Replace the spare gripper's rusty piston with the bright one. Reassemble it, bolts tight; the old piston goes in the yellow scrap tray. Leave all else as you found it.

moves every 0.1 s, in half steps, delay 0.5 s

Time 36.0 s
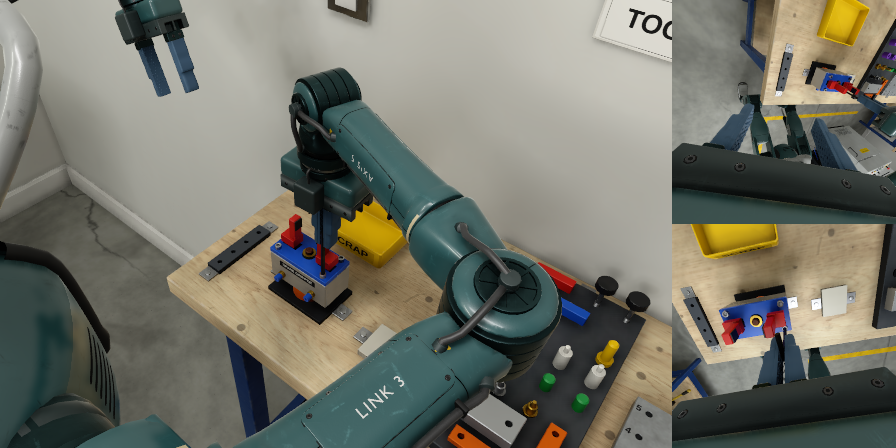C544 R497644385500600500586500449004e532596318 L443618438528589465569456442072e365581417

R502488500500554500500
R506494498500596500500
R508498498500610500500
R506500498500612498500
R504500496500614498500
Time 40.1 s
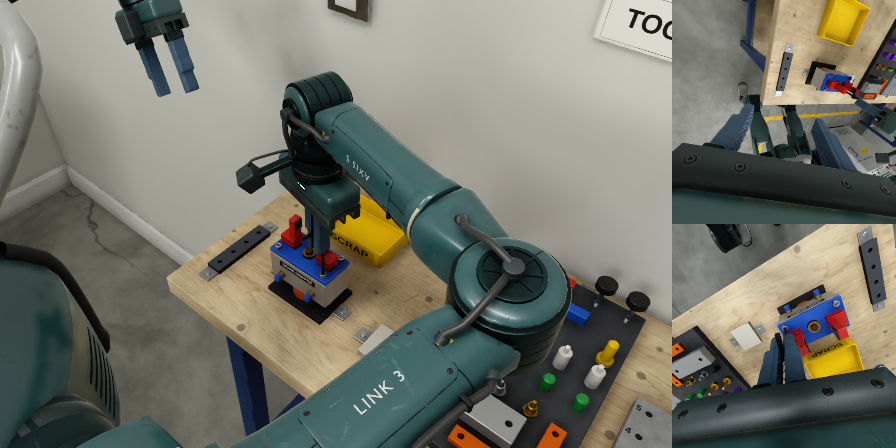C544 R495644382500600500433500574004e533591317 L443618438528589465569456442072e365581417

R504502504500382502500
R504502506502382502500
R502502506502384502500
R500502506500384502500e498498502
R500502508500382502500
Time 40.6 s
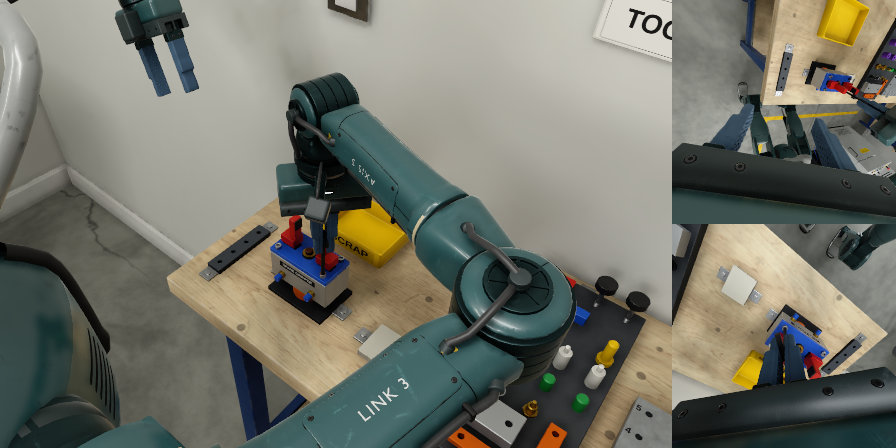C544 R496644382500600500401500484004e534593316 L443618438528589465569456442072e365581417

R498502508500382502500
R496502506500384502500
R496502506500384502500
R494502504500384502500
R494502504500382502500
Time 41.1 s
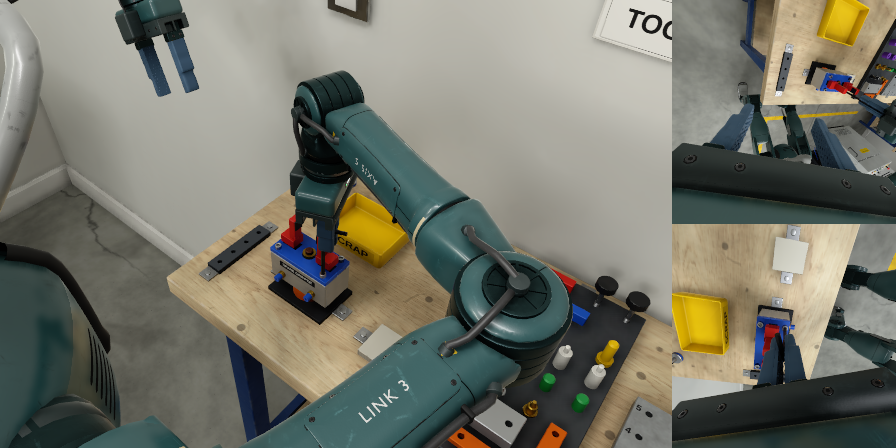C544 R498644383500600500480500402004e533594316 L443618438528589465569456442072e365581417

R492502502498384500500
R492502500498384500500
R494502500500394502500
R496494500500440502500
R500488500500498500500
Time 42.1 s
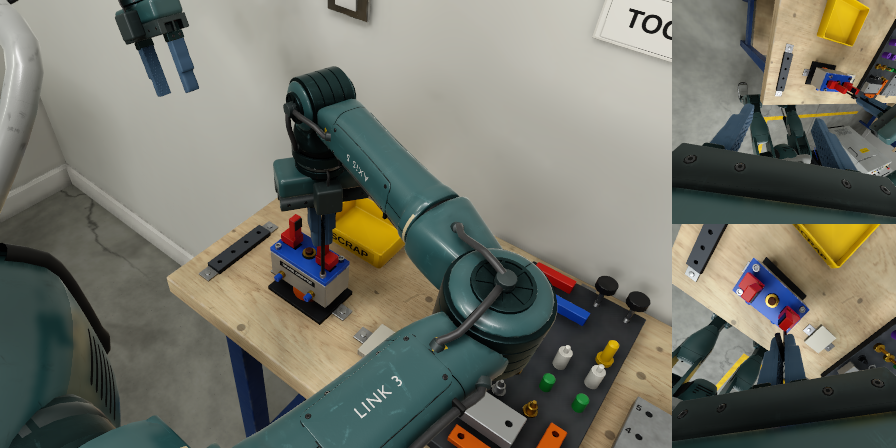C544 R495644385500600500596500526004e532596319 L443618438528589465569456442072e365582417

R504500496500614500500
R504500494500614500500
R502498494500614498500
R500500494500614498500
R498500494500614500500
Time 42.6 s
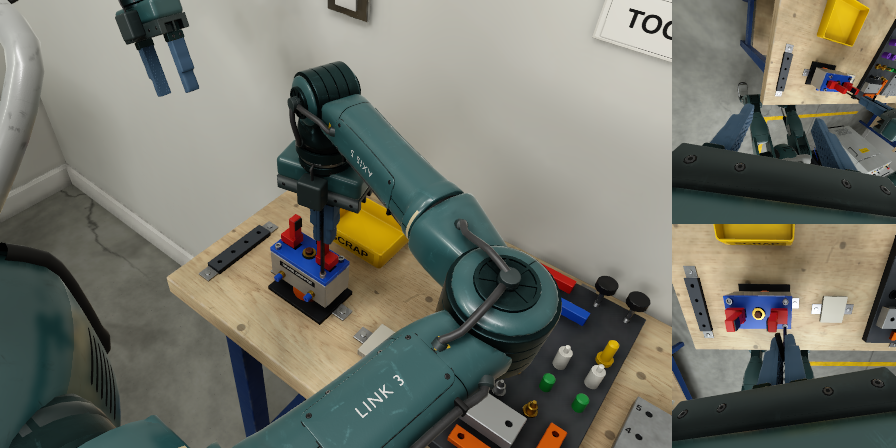C544 R497642385500600500585500447004e532595318 L443618438528589465569456442072e365581417

R498500494500614500500
R498500494500614500500e502486494
R496500496500614500500
R494500498500614500500
R492500498500614500500
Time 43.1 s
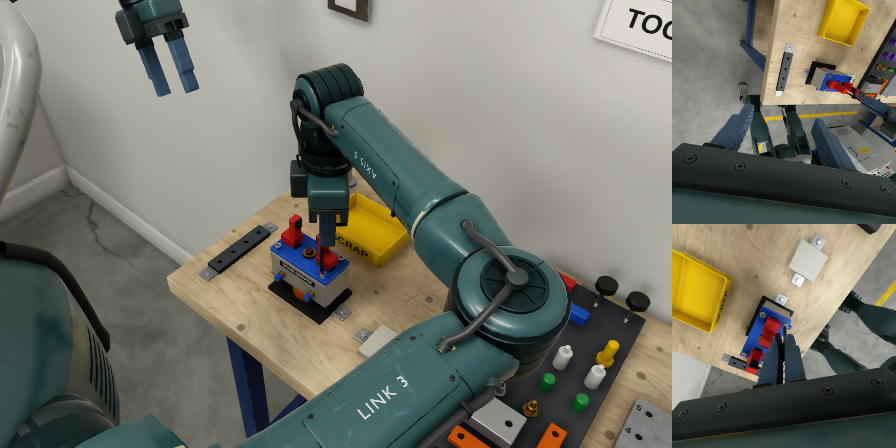C544 R497642383500600500492500400004e533594317 L443618438528589465569456442072e365581417

R492500498500614498500
R494500500500614498500
R494500502500614500500
R496500504500614500500
R496500506500614500500
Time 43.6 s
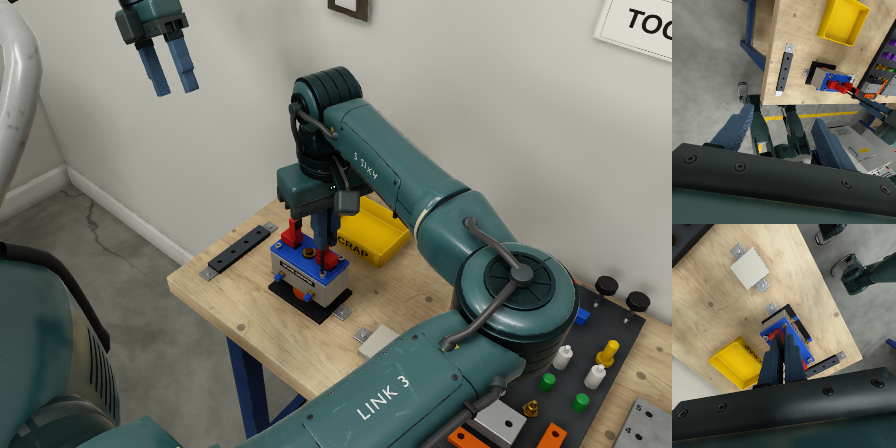C544 R497642382500600500413500451004e534591315 L443618438528589465569456442072e365581417

R496500506500614500500
R498500506500614500500
R500500506500614500500
R500502506500606500500
R500506504500566500500
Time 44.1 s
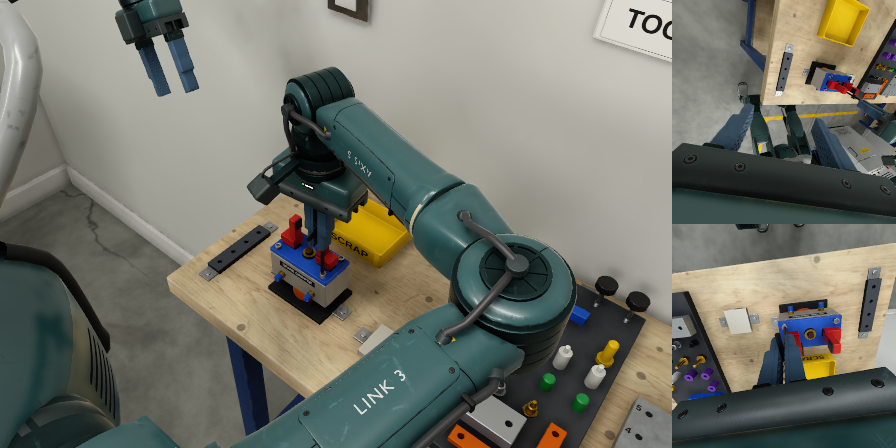C544 R495642382500600500423500564004e533589316 L443618438528589465569456442072e365581417

R500512502
R500510500
R500506500500500500500
hold
hold
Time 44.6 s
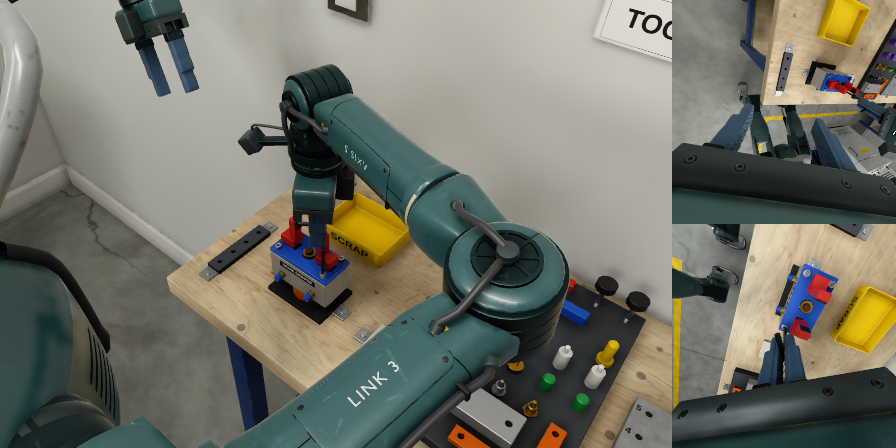C544 R494643384500600501518499598004e532587317 L443618438528589465569456442072e365581417

R500502498500450500500
R500502496500402500500
R502502494500386500500
R502502494500382502500
R504502496500382502500
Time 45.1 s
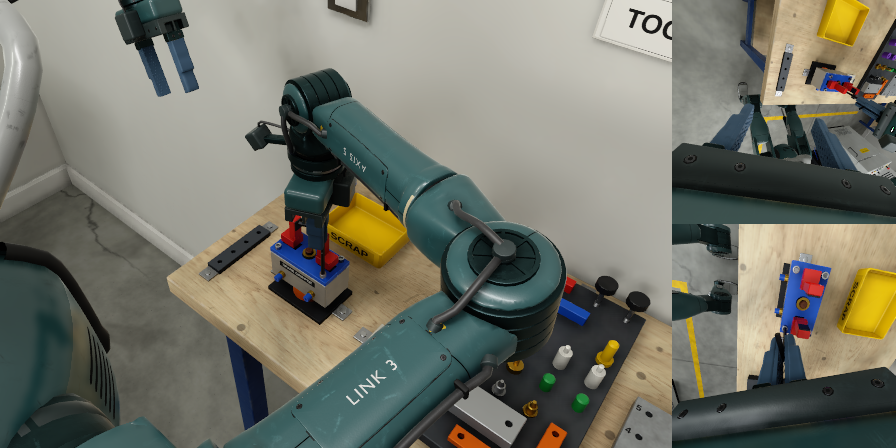C544 R494644384500600500528500596004e531588318 L443618438528589465569456442072e365581417

R504502496500384500500e504502494
R506502498502384500500
R506502498502382502500
R506502500500384502500
R506502502500384502500
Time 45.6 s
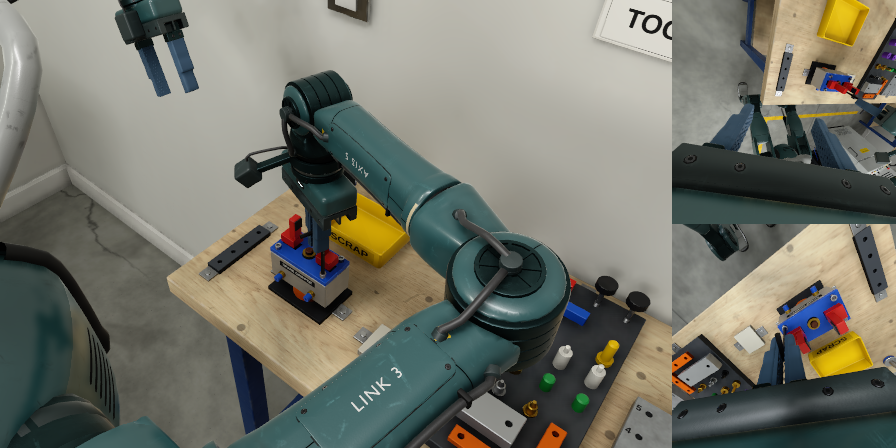C544 R494644382500600500441500581004e532590317 L443618438528589465569456442072e365581417

R506502504500384502500
R504502504502384502500
R504504506502382502500
R502504506500382502500
R500504508500384502500e498498502
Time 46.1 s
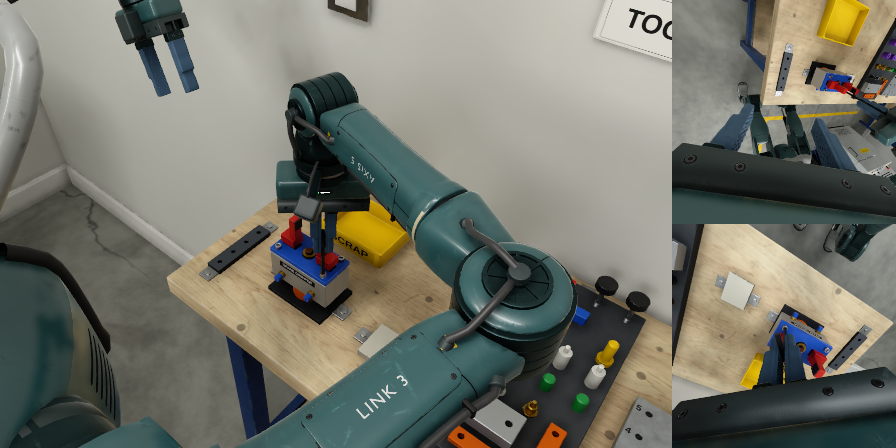C544 R496644382500600500401500484004e533592316 L443618438528589465569456442072e365581417

R500504508500384502500e498498502
R498502508500384502500
R496502506500384502500
R496502506500382502500
R494502504500384502500
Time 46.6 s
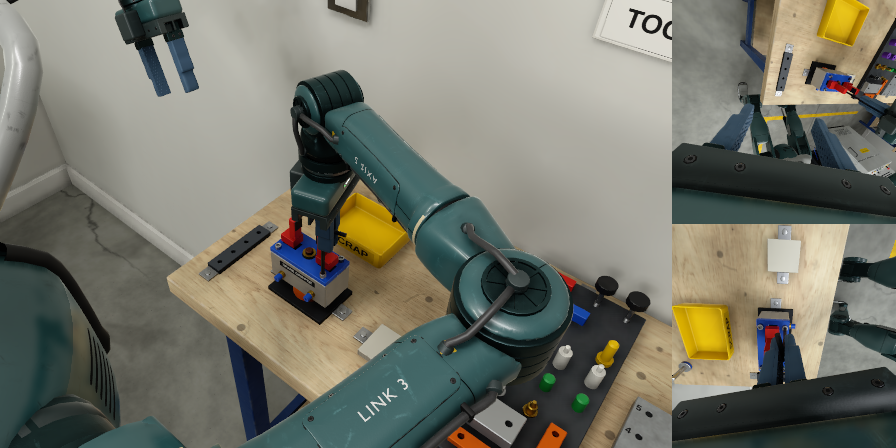C544 R498644383500600500470500405004e533594316 L443618438528589465569456442072e365581417

R494502504500384502500
R492502502498384502500
R492504502498384500500
R494502500500394500500
R496496498500442502500
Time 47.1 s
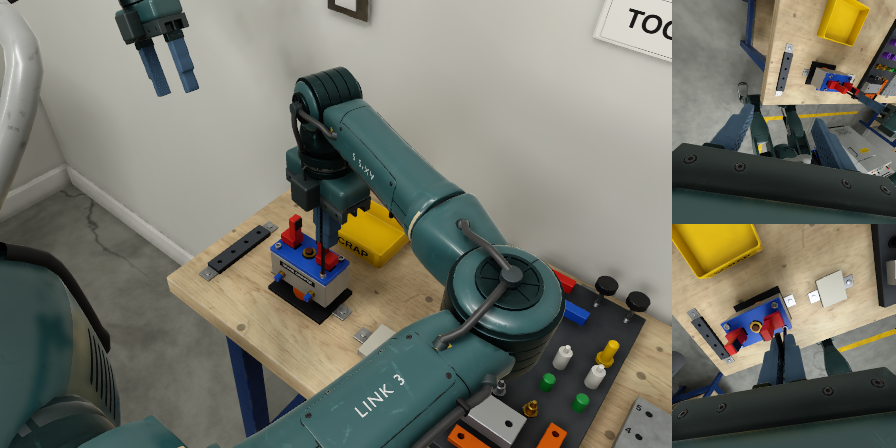C544 R497644385500600500572500431004e532594318 L443618438528589465569456442072e365581417

R500488500500498502500
R502488500500554500500
R504494500500594498500
R508498498500610500500
R508500498500614500500
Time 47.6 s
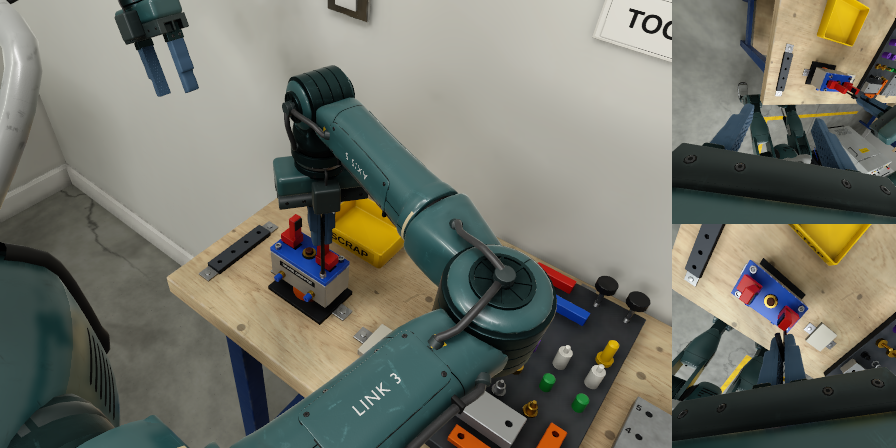C544 R495644385501600500597499525004e531596319 L443618438528589465569456442072e365581417

R506500496500614500500
R504500496500614500500e502486496
R502500494500614498500
R502500494500614498500
R500500494500614500500
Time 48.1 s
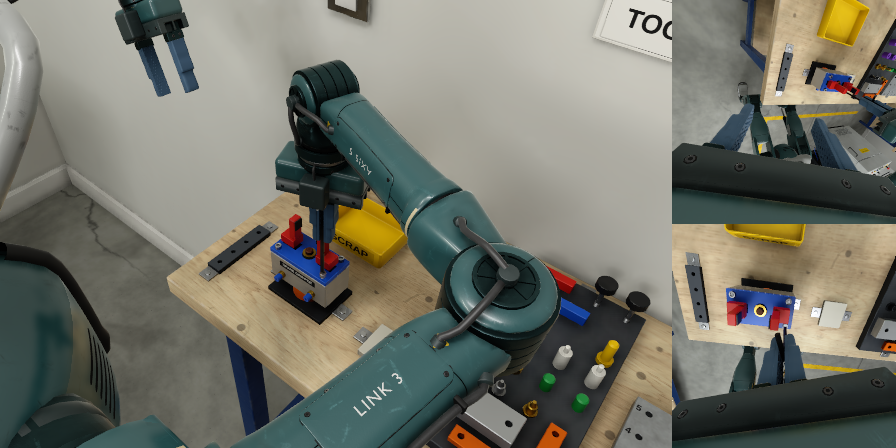C544 R497642385500600500590500457004e532595318 L443618438528589465569456442072e365581417

R498500494500614500500
R498500494500614500500
R498500494500614500500
R496500494500614500500
R494500496500614498500
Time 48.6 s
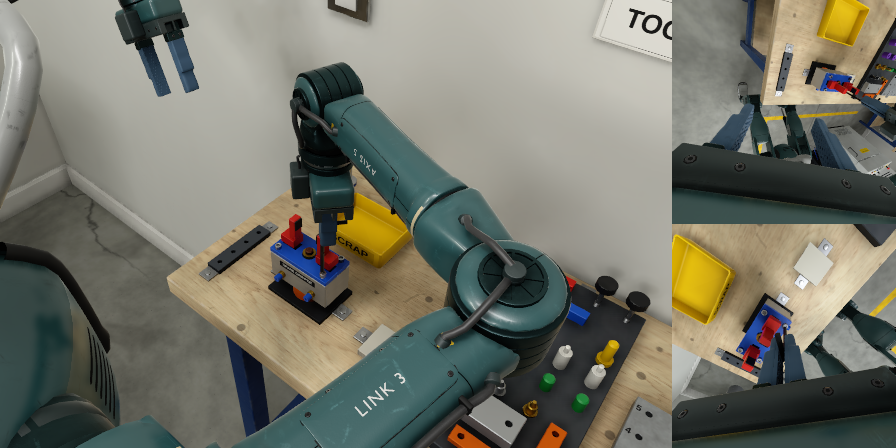C544 R497642384500600500503500400004e533592317 L443618438528589465569456442072e365581417

R494500498500614498500
R492500500500614500500
R492500502500614500500
R494500502500614500500
R496500504500616500500
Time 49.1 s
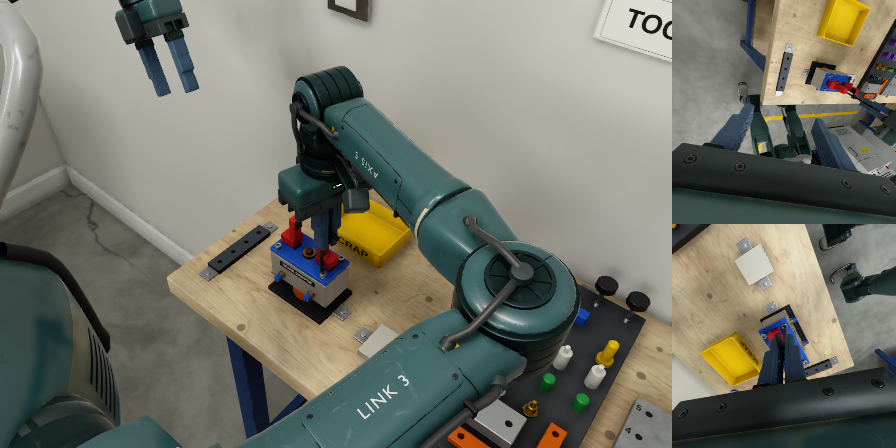C544 R497642382499600500419500442004e534591315 L443618438528589465569456442072e365581417

R496500504500616500500
R496500506500614498500
R498500506500614498500
R500500506500614500500
R500502506500606500500
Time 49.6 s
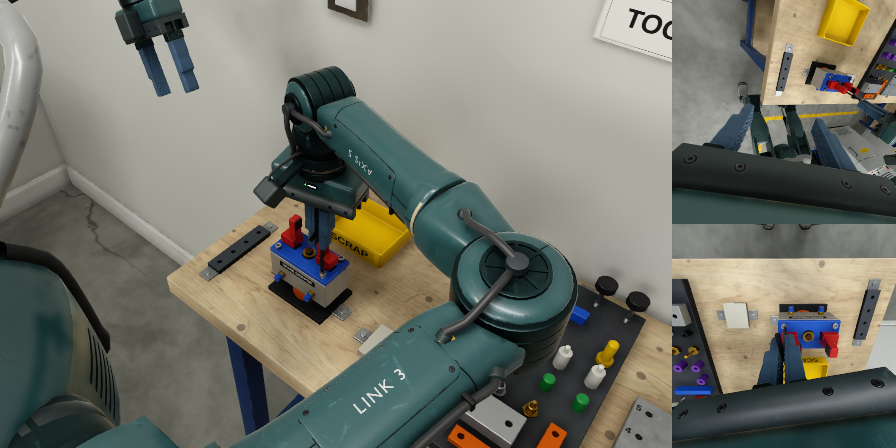C544 R495642382500600501416499555004e533589316 L443618438528589465569456442072e365581417

R500508504500566500500
R500512502
R500508500
R500504500500500500500
hold
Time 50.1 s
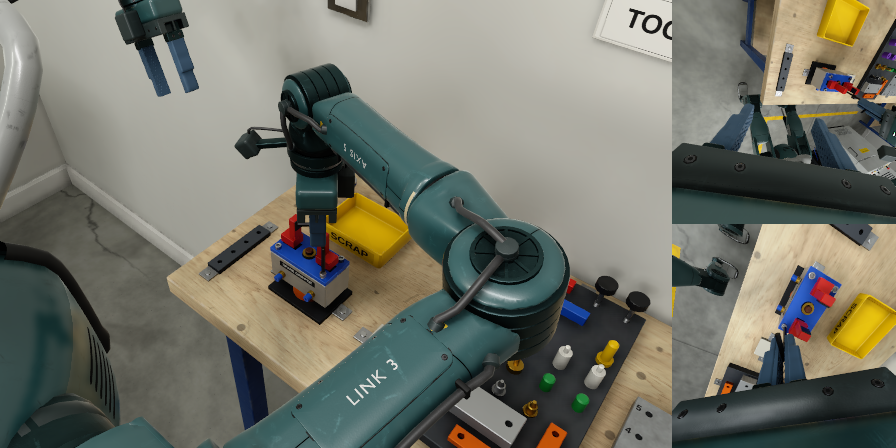C544 R494642384500600501499499600004e532587317 L443618438528589465569456442072e365581417

hold
R500502498500450502500e500498500
R500502496500402502500
R500502494500386500500
R502502494500384500500
R504502494500382502500
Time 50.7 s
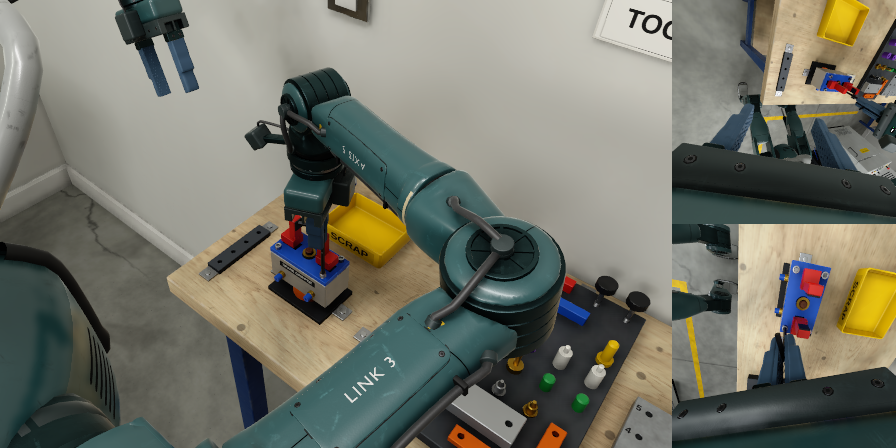C544 R494644384501600500528500596004e531587318 L443618438528589465569456442072e365581417

R506502496500382502500
R506502498500384502500
R506502498502384502500
R506502500502384502500
R506502502500384502500
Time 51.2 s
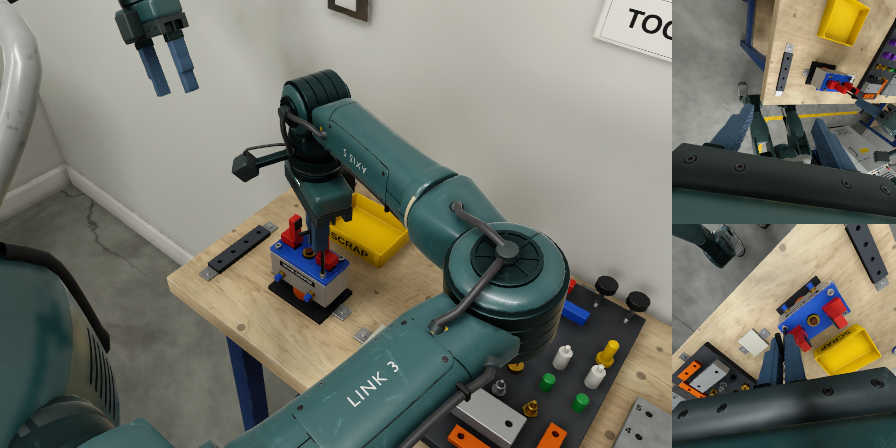C544 R494644383501600500451500587004e532588317 L443618438528589465569456442072e365581417

R506502504500384500500e500502500
R504502504502384502500
R504502506502384502500
R502502506500384502500
R500502508500384502500
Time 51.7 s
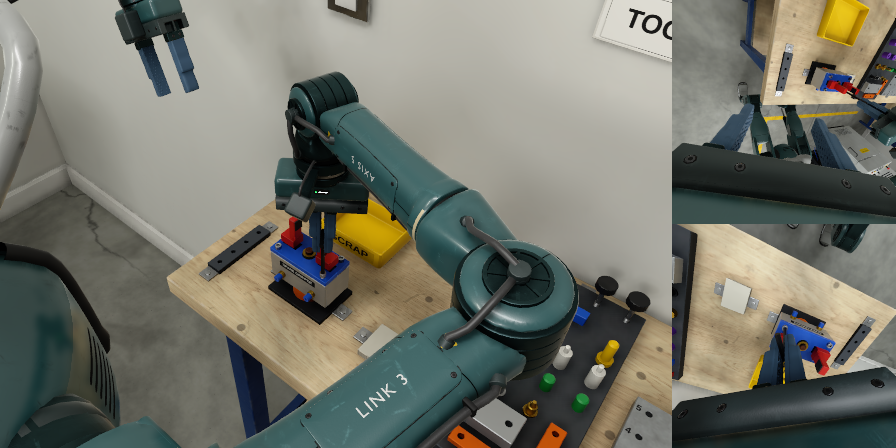C544 R496644382500600500400500495004e533591316 L443618438528589465569456442072e365581417

R500502508500384502500
R498502506500384502500
R496502506500384502500
R496502506500384502500
R494502506500384502500e496500506
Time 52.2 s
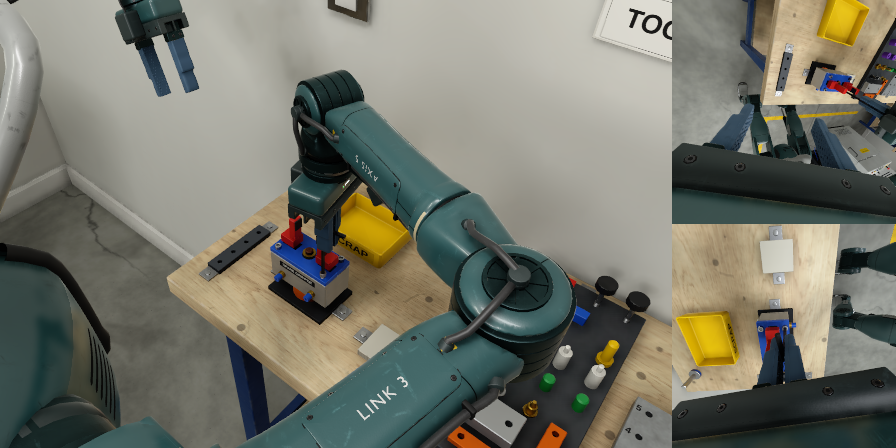C544 R498644383500600500460500408004e533593316 L443618438528589465569456442072e365581417

R494502504500384502500
R492502502500384502500
R492502500500386502500
R494502500498394500500
R496494500498440500500
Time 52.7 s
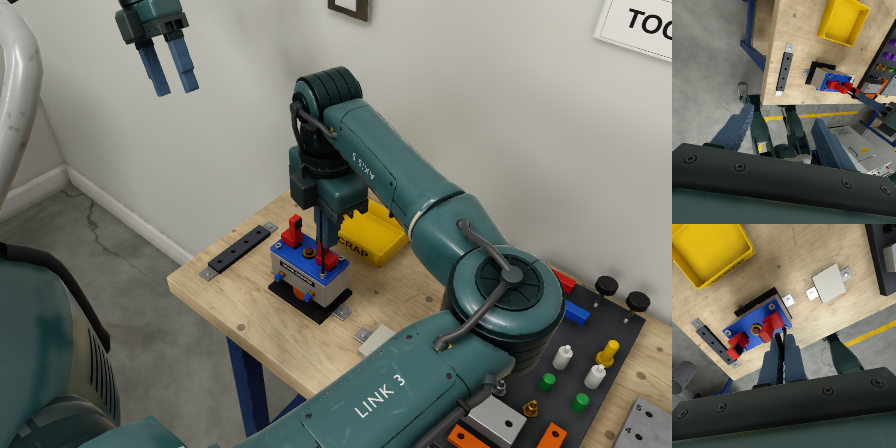C544 R497644385500600500564500423004e532594318 L443618438528589465569456442072e365581417

R500488500500498500500
R504488500500554500500
R506494500500596500500
R506498498500612500500
R506500498500614498500
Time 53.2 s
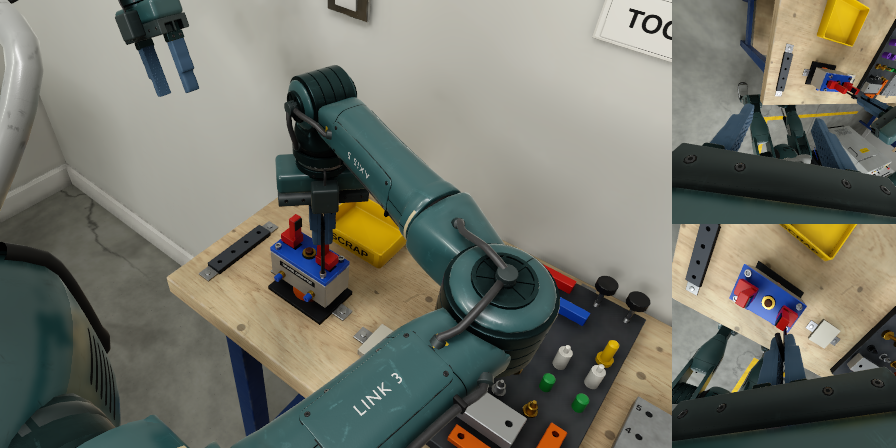C544 R495644385500600500598500520004e532595319 L443618438528589465569456442072e365581417

R506500496500614498500
R504500496500614500500
R502502494500614500500e504490492
R502502494500614500500
R500498494500614498500
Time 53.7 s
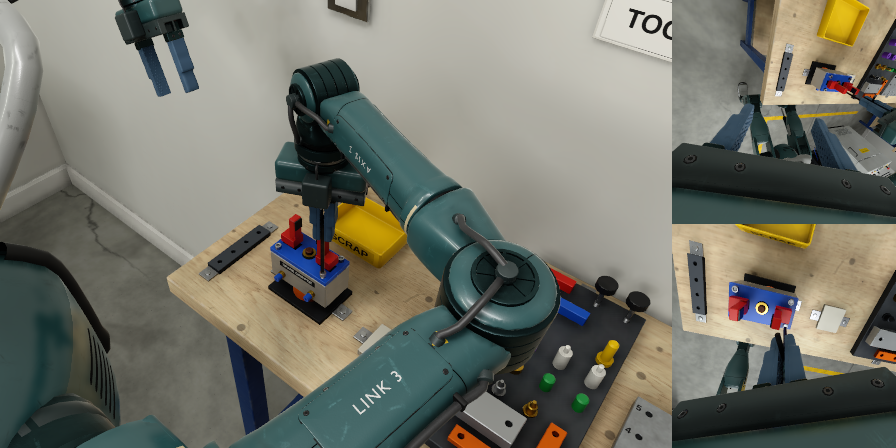C544 R496642385500600500594500466004e532594318 L443618438528589465569456442072e365581417

R498500492500614498500
R498500494500614500500
R498500496500614500500
R496500496500614498500
R494500496500614498500
